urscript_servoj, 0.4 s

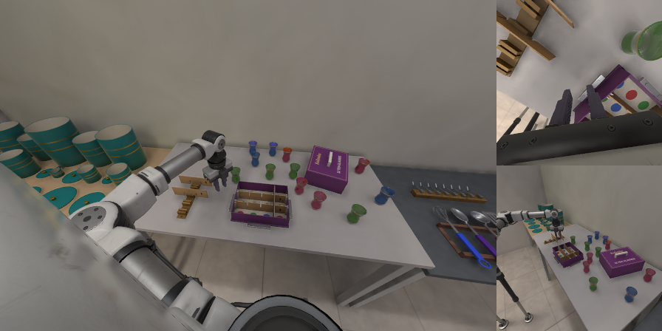R joints -95 93 91 98 87 89 -77, 605 376 100, 0 0 -100, 96 -27 0, 26. Torso joints 629. Base. Camera 244 41 629, 66 37 -65, 49 -87 0
servoj([-1.6573, 1.6274, 1.5846, 1.7116, 1.5126, 1.5507, -1.3462])
rq_move(195)
set_torso([0.629])
set_base([0.000, 0.000, 0.0000])

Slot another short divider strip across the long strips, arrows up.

servoj([-1.7055, 1.6337, 1.5965, 1.5418, 1.5050, 1.5517, -1.4594])
